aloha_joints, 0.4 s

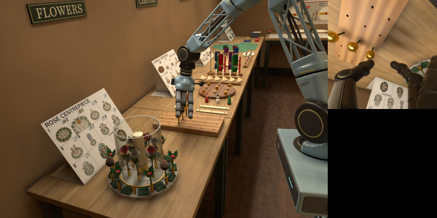R joints 56 28 23 109 -2 39 -142, 594 -359 154, 18 6 -98, -30 96 1, 43, tips 0 -34 176, 30 124 157, 0 32 178, -30 124 157. Torso joints 452. Camera 377 817 692, 23 -88 -41, -97 -22 -7
[0.981, 0.481, 0.402, 1.907, -0.036, 0.673, -2.475, 0.29, 0.000, -0.034, 0.176, 0.030, 0.124, 0.157, 0.000, 0.032, 0.178, -0.030, 0.124, 0.157, 0.452]

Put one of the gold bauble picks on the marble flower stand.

[0.975, 0.599, 0.374, 1.825, -0.090, 0.648, -2.506, 0.29, 0.000, -0.034, 0.176, 0.030, 0.125, 0.157, 0.000, 0.033, 0.178, -0.030, 0.124, 0.157, 0.452]
